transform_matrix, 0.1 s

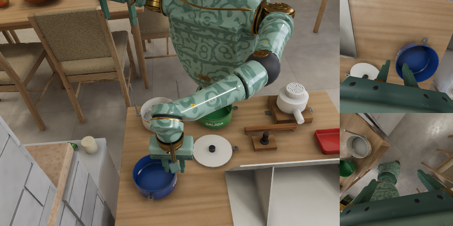R 345 -226 296, 0 0 -100, 0 -100 0, 110. L 662 169 81, 0 0 -100, 44 -90 0, 34. Base. Camera 1017 457 788, -54 -42 -73, -53 84 -10
right matrix: 1.000 0.000 -0.001 0.345 0.000 -1.000 0.000 -0.226 -0.001 0.000 -1.000 0.296; gripper: 0.110
left matrix: 0.899 0.438 -0.003 0.662 0.438 -0.899 -0.003 0.169 -0.004 0.001 -1.000 0.081; gripper: 0.034
base: 0.000 0.000 0.000

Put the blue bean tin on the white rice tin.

right matrix: 1.000 0.000 0.000 0.345 0.000 -1.000 0.000 -0.225 0.000 0.000 -1.000 0.296
left matrix: 0.899 0.438 -0.004 0.662 0.438 -0.899 -0.003 0.169 -0.005 0.001 -1.000 0.053
